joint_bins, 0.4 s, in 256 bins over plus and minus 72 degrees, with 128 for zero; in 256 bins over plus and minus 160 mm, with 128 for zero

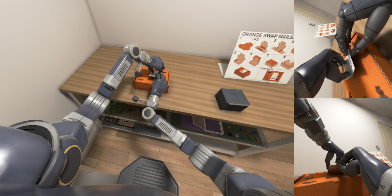R joints -10 28 -53 71 91 67 -47, 593 59 107, 95 22 -22, 30 -49 82, 2, tips 14 42 124, 21 56 125, 4 60 126, -11 56 121, -29 59 110. L joints 16 60 -39 63 62 -69 -72, 669 69 89, 49 -2 -87, -11 99 -8, 26, tips 14 -25 124, 21 -66 125, 4 -68 125, -13 -68 121, -28 -70 109. Torso joints 487. Base. Head 12 53. Camera 103 15 540, 59 12 -80, 20 -98 0

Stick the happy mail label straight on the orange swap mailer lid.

128 128 128 128 128 128 128 79 128 112 128 128 135 128 128 133 128 128 136 128 129 135 127 128 128 128 128 128 128 128 68 129 127 129 129 127 128 128 128 128 128 128 128 128 128 128 128 128 128 128 128 128
